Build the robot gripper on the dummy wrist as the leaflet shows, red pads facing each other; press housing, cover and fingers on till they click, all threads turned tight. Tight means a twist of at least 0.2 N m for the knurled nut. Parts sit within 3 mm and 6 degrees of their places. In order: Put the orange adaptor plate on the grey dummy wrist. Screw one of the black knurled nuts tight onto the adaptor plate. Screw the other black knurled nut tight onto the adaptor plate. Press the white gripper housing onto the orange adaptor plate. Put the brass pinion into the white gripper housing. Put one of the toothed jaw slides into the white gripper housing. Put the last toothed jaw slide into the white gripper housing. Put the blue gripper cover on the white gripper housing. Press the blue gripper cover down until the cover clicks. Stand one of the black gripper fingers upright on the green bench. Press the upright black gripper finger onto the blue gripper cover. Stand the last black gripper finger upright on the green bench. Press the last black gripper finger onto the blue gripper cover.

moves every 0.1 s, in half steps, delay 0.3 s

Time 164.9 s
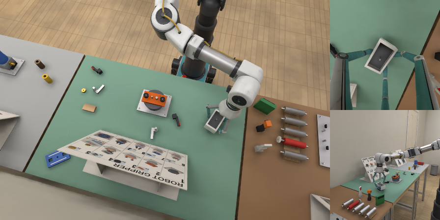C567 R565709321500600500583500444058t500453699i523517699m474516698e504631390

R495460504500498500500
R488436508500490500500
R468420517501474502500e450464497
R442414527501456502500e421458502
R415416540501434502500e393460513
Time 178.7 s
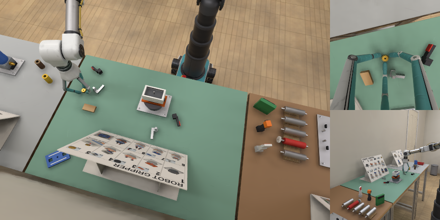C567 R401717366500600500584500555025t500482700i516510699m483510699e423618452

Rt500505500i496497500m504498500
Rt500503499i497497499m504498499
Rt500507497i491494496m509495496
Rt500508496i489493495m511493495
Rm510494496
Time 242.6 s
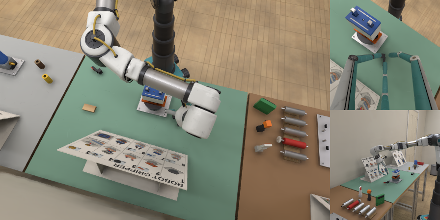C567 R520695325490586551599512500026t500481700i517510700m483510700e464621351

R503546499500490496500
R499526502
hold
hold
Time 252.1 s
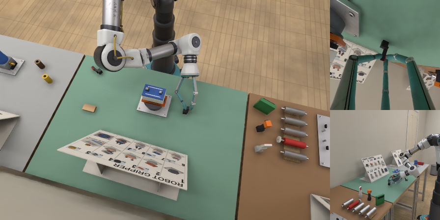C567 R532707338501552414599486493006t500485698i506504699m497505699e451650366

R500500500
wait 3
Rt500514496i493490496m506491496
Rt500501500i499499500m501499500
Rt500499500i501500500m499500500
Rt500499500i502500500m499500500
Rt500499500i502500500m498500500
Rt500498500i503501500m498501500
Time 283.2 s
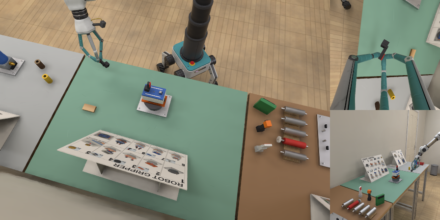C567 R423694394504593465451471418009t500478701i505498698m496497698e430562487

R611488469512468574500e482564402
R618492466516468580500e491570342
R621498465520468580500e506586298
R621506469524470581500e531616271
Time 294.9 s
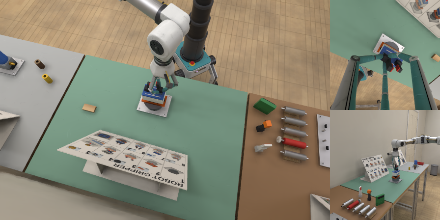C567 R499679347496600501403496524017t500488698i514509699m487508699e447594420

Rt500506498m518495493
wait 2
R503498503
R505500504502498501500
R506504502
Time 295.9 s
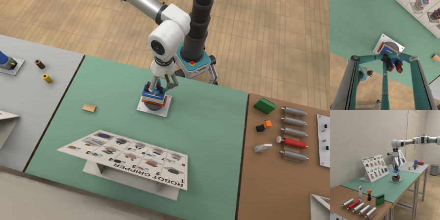C567 R499679347496600502403496523017t500487698i514509699m487508699e448594419

R501512503
R501514503m519495494
R501514503
R501512504
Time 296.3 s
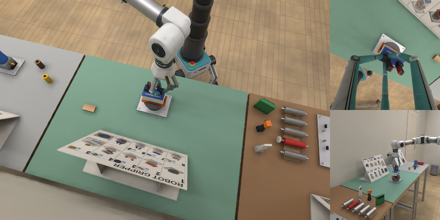C567 R499681347496600502403496523017t500487699i514509699m487508699e448595419

R501510504
R501508503
R501496503i482495493
Rt500504499
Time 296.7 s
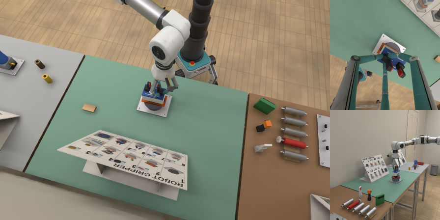C567 R499684347496600502403496523017t500488699i514509699m487509699e448595419

hold
Ri482495494
Rm519495493
hold
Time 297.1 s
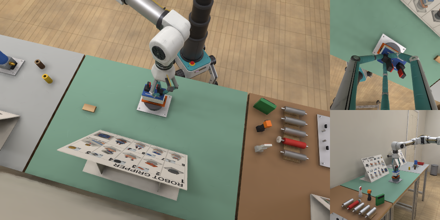C567 R499684347496600502403495523018t500488699i514509699m487509699e448595419

R501500503t500510496i473491489m528490488
R501504503t500522490i460483480m541482479
R503510503t500529487i453479474m548478472
R503514503t500527488i453479473m548478472
R502518505t500525489m549478472
R502522505m548479473
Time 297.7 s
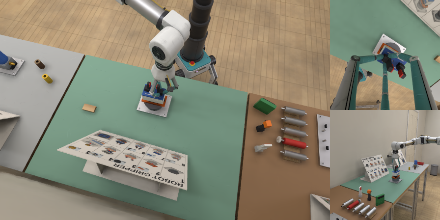C567 R499684347496600501403496523015t500490697i513509698m487508698e448595419

R502524505t500524490i455479475m547480474
R502524505
R501524504t500527488i458474477m543475476
R500526506
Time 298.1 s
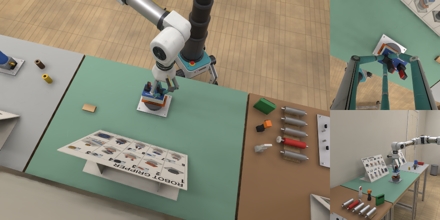C567 R500685346496600501403496523013t500492696i513509698m487508698e449596418

R496526505
R494524506502500501500
R494526506
R494528506
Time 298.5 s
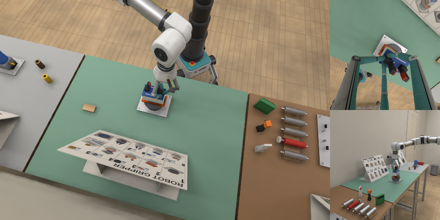C567 R501686346496600501403496523008t500496694i514505698m488504698e449596418

R494530506
hold
hold
hold
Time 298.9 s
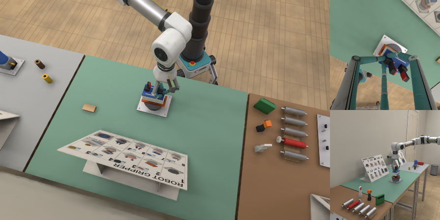C567 R501686346496600501403496523008t500496694i514505697m488504697e449596418

R499498502t500515494i471485487m529486487
R499496504t500504499i493496498m507496498
R501496504t500499500i500501500m499500500
R500496506t500499500i501500500m499500500
R500494506t500499500i501501500m500501500
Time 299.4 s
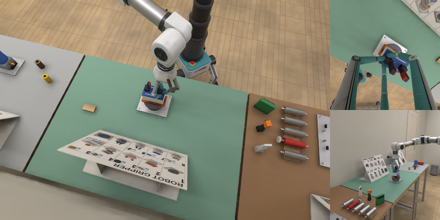C567 R501686346496600501403495523009t500496694i514505698m487504698e449596418

R501488504t500499500i501501500m499501500
R502480505t500490501i506504500m494505500
R502472505t500484503i508506500m492507500
R502466505t500485504i506505501m494506501
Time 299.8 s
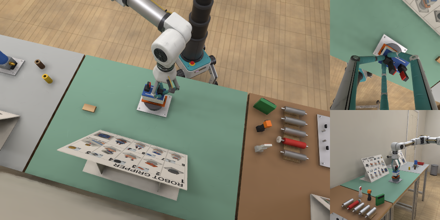C567 R500686346496600502403495523014t500493694i516506698m485505698e449596418

R501460503t500491503i502503501m497504501
R501454503t500496502
R501450503
R501454503
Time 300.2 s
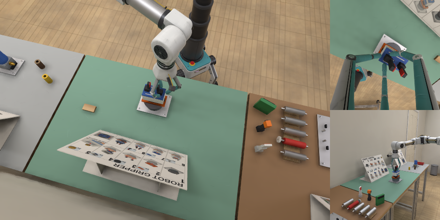C567 R501682347496600502403495523037t500477698i523512699m477512699e449595419

R501462503
R501470503
R501478503
Ri500501500
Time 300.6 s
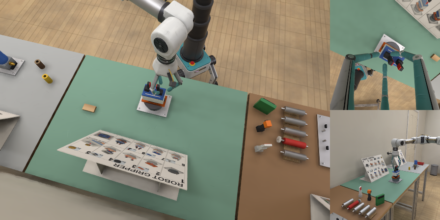C567 R501674347496600502403495523040t500474699i523513699m477513699e448594419

hold
hold
hold
hold
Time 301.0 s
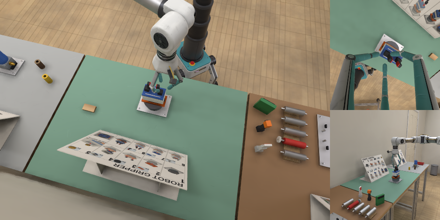C567 R501671347496600502403495523040t500474699i523513699m477513699e448594419

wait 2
R497482503498500499500t500494500i505503500m495503500
R490468503494500498500t500488500i510505500m490506500
R468448499486500493500t500486500i512507500m488507500
R444436497472500488500
R412436492456500480500m496503500
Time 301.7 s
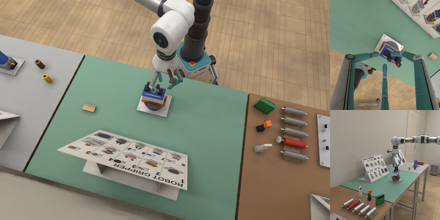C567 R500670346496600501403496523051t500468700i528516699m473515699e447594420

R388442488443498475500
R369456485434498470500e417540679
R362468483430498469500e430550690
R368484483432500470500
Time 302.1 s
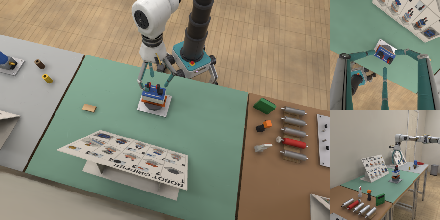C567 R489660343505598480403510522069t500459699i536521699m465520699e436595436

R378496484437500473500
R398506487446500479500
R415512489455500482500
R439516491467500486500e499536557
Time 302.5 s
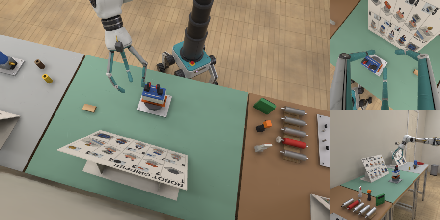C567 R468655337522582446407533513070t500459699i536521699m464521699e426603465

R460518494477500492500
R482514498487500495500
R494506500
hold
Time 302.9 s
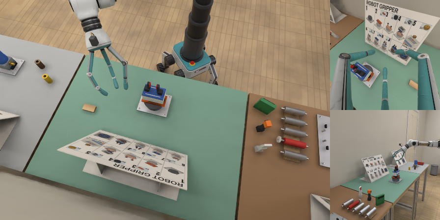C567 R456657334528566431410543505070t500459699i536521699m464521699e426609477

hold
hold
hold
hold
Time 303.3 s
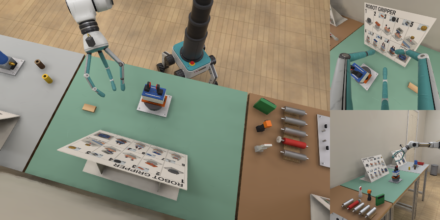C567 R455658334529564429410544504070t500459699i536521699m464521699e426610478

R506498502
hold
hold
hold
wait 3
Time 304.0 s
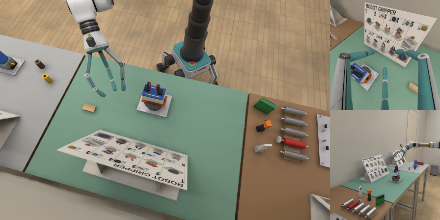C567 R455658334529564429410544504070t500459699i536521699m464521699e426610478

hold
hold
hold
hold
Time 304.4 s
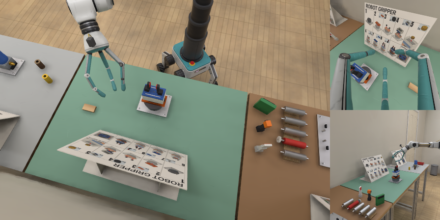C567 R455658334529564429410544504070t500459699i536521699m464521699e426610478

hold
hold
hold
hold
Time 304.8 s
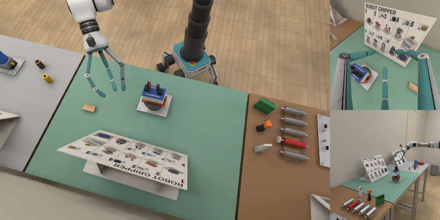C567 R455658334529564429410544504070t500459699i536521699m464521699e426610478

done
